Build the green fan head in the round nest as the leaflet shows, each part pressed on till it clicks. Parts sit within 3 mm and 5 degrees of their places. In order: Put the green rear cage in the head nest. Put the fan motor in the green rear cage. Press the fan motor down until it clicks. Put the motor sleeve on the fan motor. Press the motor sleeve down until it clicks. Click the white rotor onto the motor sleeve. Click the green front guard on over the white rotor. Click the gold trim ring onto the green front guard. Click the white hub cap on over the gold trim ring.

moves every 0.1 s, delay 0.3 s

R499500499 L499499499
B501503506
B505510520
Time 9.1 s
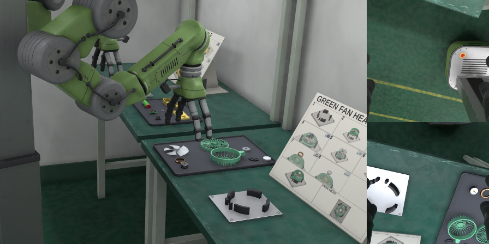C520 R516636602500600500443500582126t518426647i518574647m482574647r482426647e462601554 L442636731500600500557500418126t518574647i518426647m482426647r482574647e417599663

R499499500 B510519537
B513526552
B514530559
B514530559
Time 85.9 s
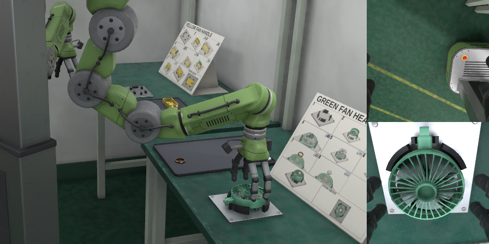C520 R560669590500600500466500594104t519440646i518560647m482560646r482440646e486627590 L399649752500600500577500436126t518574647i518426647m482426647r482574647e392613680

R490499554500500501500i500489500m500487500r500513500e498493512
R487500553500500501500i500489498m500488495r500513495e497495511
R483500550501500502500t500503500i500489493m500488489r500513489
R479499547t500504499i500488488m500494493r500506493
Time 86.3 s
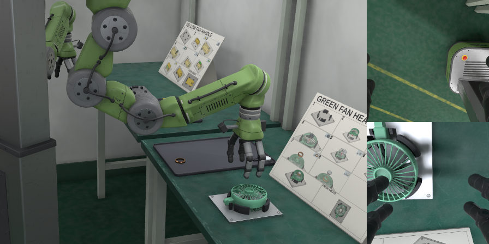C520 R557664610499600499466501594082t519452647i518550647m482548646r482451646e485623594 L399649752500600500577500436126t518574647i518426647m482426647r482574647e392613680

R474500544501500501500t500506495i500494493m500496493r500504493
R470500540500500501500t500508491i500496493m500497495r500503495
R465500537500500502500t500506493i500497496
R461500534t500504493m500498497
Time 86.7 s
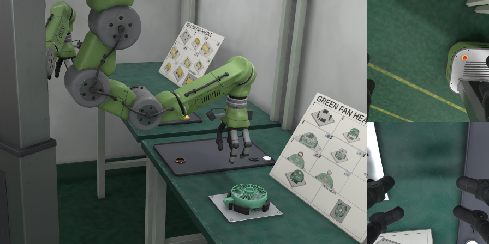C520 R547664630498600498466501594063t519457645i518536637m482537638r482463637e482623598 L398649752500600500577500436126t518574647i518426647m482426647r482574647e392613680

R457501530501500502500t500503495i500499498
R454504527t500503497i500499499m500498499r500502499
R453511524501500502500t500504502i500492498m500492498r500508498
R455517520500500502500t500501499i500501500m500501500r500499500
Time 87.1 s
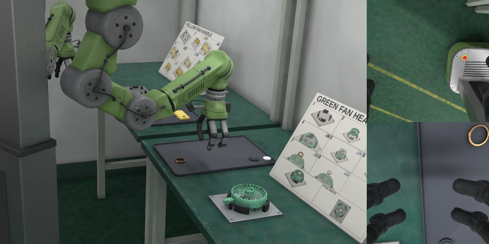C520 R530664645496600498466501594053t519464636i518533633m482534633r482467633e476624599 L398650752500600500577500436126t518574647i518426647m482426647r482574647e392613680

R464523515t500500498m500502501
R476527510i500504501m500504501r500496501
R487525505
R494520501501500501500
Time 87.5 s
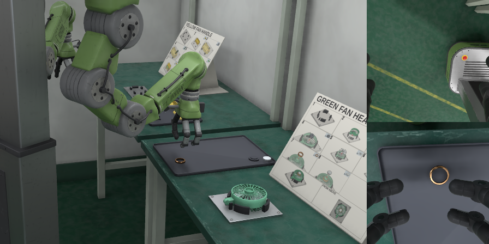C520 R511671654495600497466501594049t519467634i518532633m482532632r482468633e471630596 L398649752500600500577500436126t518574647i518426647m482426647r482574647e392613680

R498511499
hold
R500500499
hold
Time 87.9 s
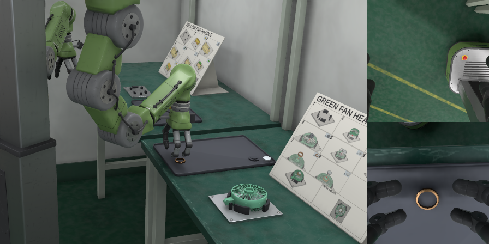C520 R508680655494600497466500594051t519466633i518533633m482533633r482467633e469636595 L398650752500600500577500436126t518574647i518426647m482426647r482574647e392613680

Rt500504498i500498498m500497498r500502498
R500502499t500506498i500495498m500495498r500504498
R500505499r500504498
R500507499i500496499m500496499r500504499
R500508499t500501499i500499499m500499499r500501499
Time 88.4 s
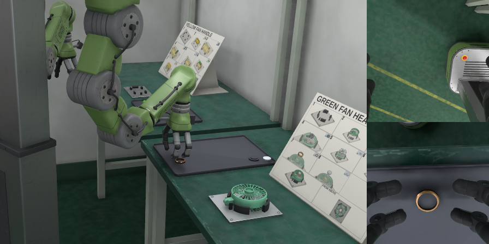C520 R508680655494600498466500594048t519468632i518532632m482532632r482468632e469636595 L398649752500600500577500436126t518574647i518426647m482426647r482574647e392613680

R499509499i500499500m500499500r500502500
R499508499r500501500
R500507499
R500505499
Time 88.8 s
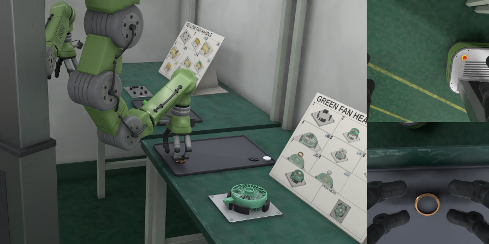C520 R508683655494600498466500594040t519472631i518528631m482528630r482471630e469638594 L398649752500600500577500436126t518574647i518426647m482426647r482574647e392613680

R500502499
hold
hold
hold
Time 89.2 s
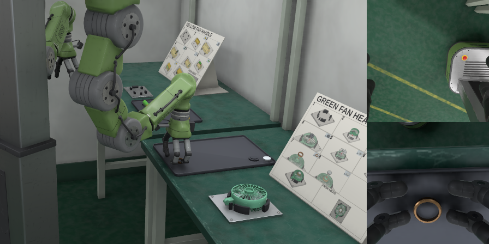C520 R508686655494600498466500594040t519472630i518528631m482528631r482472630e469639594 L398649752500600500577500436126t518574647i518426647m482426647r482574647e392613680

R500501499t500502500i500497500m500497500r500503500
R500502499t500504500i500495500m500495500r500505500
Rt500504500i500495500m500495500r500505500
Rt500503500i500495500m500495500r500505500
Rt500502500i500495500m500495500r500504500
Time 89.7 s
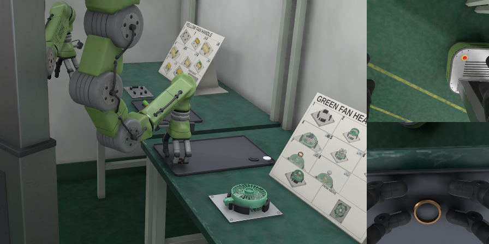C520 R508687655494600498466500594037t519473630i518527631m482527631r482473630e469639594 L398649752500600500577500436126t518574647i518426647m482426647r482574647e392613680

Rt500502500r500503500
Rt500503500m500499500r500501500
Rt500499500i500499499m500498499
Rt500501499i500495498m500494497r500506498
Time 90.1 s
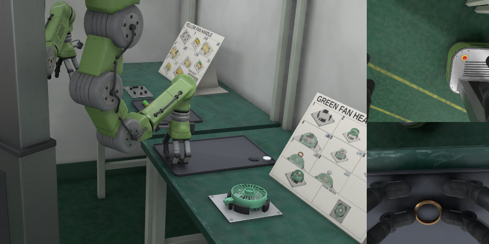C520 R508687655494600498466500594027t519477630i518520631m482522631r482478631e469639594 L398649752500600500577500436126t518574647i518426647m482426647r482574647e392613680

R500499499r500506497
R500493499t500503499i500494498m500492497r500508497
R501485498t500503499i500495498m500491496r500509496
R506475496t500503499m500490496r500510496
R513470493t500500502i500506503m500498500r500502500
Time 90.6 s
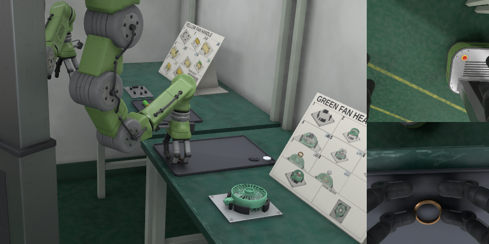C520 R508687655494600498466500594022t519479630i518516629m482521631r482478631e469639594 L398650752500600500577500436126t518574647i518426647m482426647r482574647e392613680

R525477486t500499502i500507503r500503500
R536488480
R543495476m500497499r500504499
R545498473
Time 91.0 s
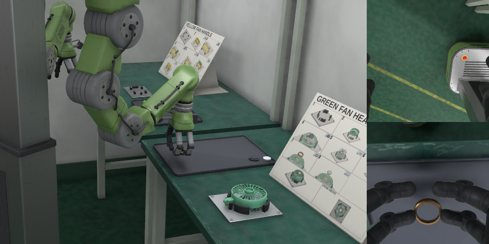C520 R512676653494600498466500594018t519481630i518515629m482521631r482478631e471634596 L398650752500600500577500436126t518574647i518426647m482426647r482574647e392613680

R542497469m500496498
R539494467r500504498
R535493464m500495498r500505498
R531493462
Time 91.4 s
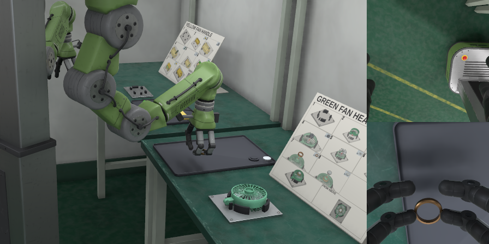C520 R528674645493600498466499594023t519480631i518519631m482522632r482479632e476631598 L398650752500600500577500436126t518574647i518426647m482426647r482574647e392613680

R526492459
R521492456m500494497r500506497
R516494453
R513495450
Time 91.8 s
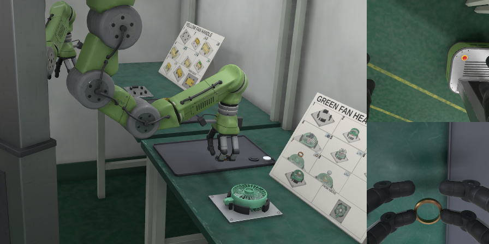C520 R546671628493600498466499594023t519480631i518519631m482521631r482479632e483627597 L398649752500600500577500436126t518574647i518426647m482426647r482574647e392613680

R509497448m500493497r500507497
R505499448
R503501451r500508496
R502504457m500492496
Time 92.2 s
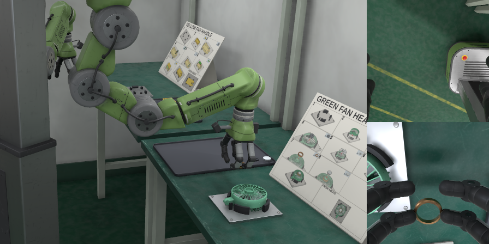C520 R554669608493600499466499594023t519480631i518519631m482521631r482479631e485625593 L398649752500600500577500436126t518574647i518426647m482426647r482574647e392613680

R501509471
R500513484m500491496
R499509494r500509496
R499503498
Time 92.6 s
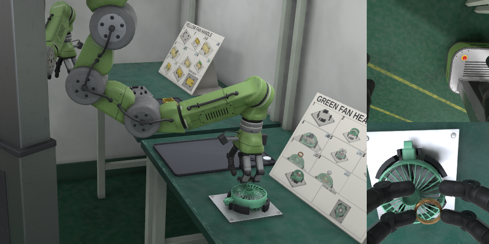C520 R556670588494600499466499594023t519480631i518519631m482522631r482479631e485625589 L398649752500600500577500436126t518574647i518426647m482426647r482574647e392613680

Rm500490495r500510495
hold
hold
R500501499m500489495
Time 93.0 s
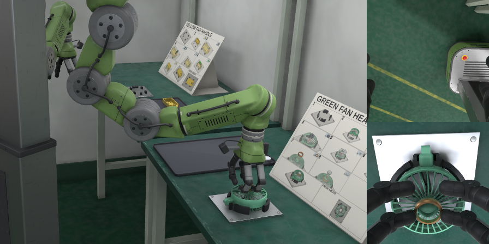C520 R556673586493600498466500594023t519480631i518519631m482521631r482479631e485627589 L399649752500600500577500436126t518574647i518426647m482426647r482574647e392613680

R500502499r500511495
R500502500m500489494r500511494
R500502500m500488494
R499503499r500512494
R499504499
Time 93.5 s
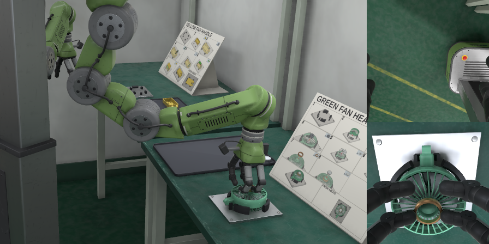C520 R556674586494600498466500594023t519480631i518519631m482521631r482479631e485627589 L398649752500600500577500436126t518574647i518426647m482426647r482574647e392613680

R499505499m500487494
R499505500
R498505500r500513494
R498508500m500486493r500514493
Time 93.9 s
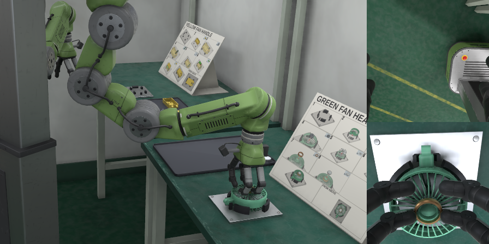C520 R556675586494600498466500594023t519480631i518519631m482521631r482479631e485628589 L398649752500600500577500436126t518574647i518426647m482426647r482574647e392613680

R497510499
R496512499
R495514499r500515495
R495514499m500485495r500516495
